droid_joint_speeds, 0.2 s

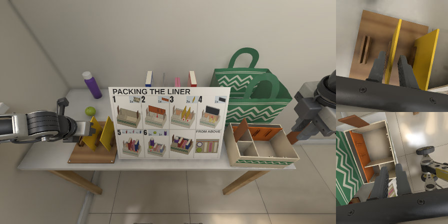R joints 63 81 -58 133 -96 105 142, 308 -340 270, -1 -17 -98, -100 5 0, 15. L joints 83 72 -120 118 -142 46 72, 418 318 99, 47 0 -88, 0 -100 0, 24. Torso joints 458. Base. Head 0 50. Camera 117 0 576, 64 0 -77, 0 -100 0

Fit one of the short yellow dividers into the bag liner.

[0.00, 0.00, 0.00, -0.01, 0.00, 0.01, 0.00, 0.87, 0.00, -0.01, -0.01, -0.01, -0.01, -0.01, 0.01, 0.78, -0.002, 0.000, 0.000, 0.00, 0.00, 0.00]
